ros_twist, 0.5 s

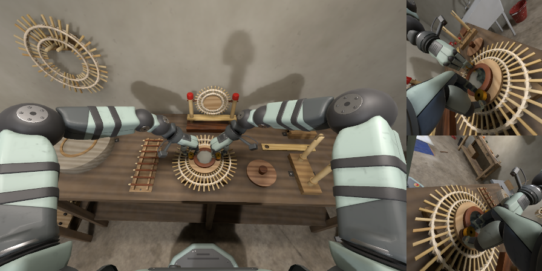R 495 -62 78, 0 0 -100, -24 97 0, 10, tips 12 23 104, 13 54 106, 6 37 53, -9 36 47. L 503 50 76, 0 0 -100, -13 99 0, 9, tips 12 -23 104, 13 -52 105, 5 -37 53, -9 -36 46. Base. Head 0 50. Camera 134 1 649, 63 0 -77, 0 -100 0

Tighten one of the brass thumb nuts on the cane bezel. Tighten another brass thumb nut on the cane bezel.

right_twist: {linear: {x: 0.000, y: -0.001, z: 0.000}, angular: {x: 0.02, y: 0.01, z: -0.74}}
right_gripper: {position: 0.000}
right_thumb: {thumb_x: 0.003, thumb_y: 0.019, thumb_z: -0.008}
right_index: {index_x: 0.004, index_y: -0.022, index_z: -0.011}
right_middle: {middle_x: 0.000, middle_y: 0.000, middle_z: 0.000}
right_ring: {ring_x: 0.000, ring_y: 0.000, ring_z: 0.000}
left_twist: {linear: {x: -0.004, y: -0.003, z: -0.003}, angular: {x: -0.01, y: 0.00, z: -0.76}}
left_gripper: {position: 0.000}
left_thumb: {thumb_x: 0.000, thumb_y: 0.000, thumb_z: 0.000}
left_index: {index_x: 0.000, index_y: 0.000, index_z: 0.000}
left_middle: {middle_x: 0.000, middle_y: 0.000, middle_z: 0.000}
left_ring: {ring_x: 0.000, ring_y: 0.000, ring_z: 0.000}
cmd_vel: {linear: {x: 0.000, y: 0.000}, angular: {z: 0.000}}
head: {pan: 0.00, tilt: 0.00}
